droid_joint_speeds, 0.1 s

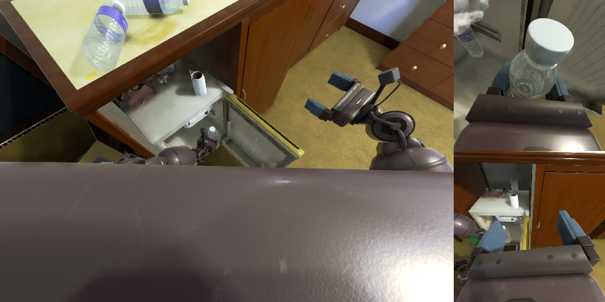R joints 5 38 5 125 -89 33 -62, 549 -261 897, 70 70 -10, 71 -68 20, 94. L joints 44 17 -68 40 -100 -31 154, 622 87 461, 84 -39 -38, -42 -91 0, 60. Torso joints 159. Camera 230 1 1235, 36 1 -93, 3 -100 0

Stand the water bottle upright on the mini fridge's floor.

[0.05, 0.04, 0.10, 0.14, 0.08, -0.09, -0.11, 0.00, 0.12, 0.16, 0.06, 0.26, 0.04, -0.07, -0.10, 0.47, -0.090]
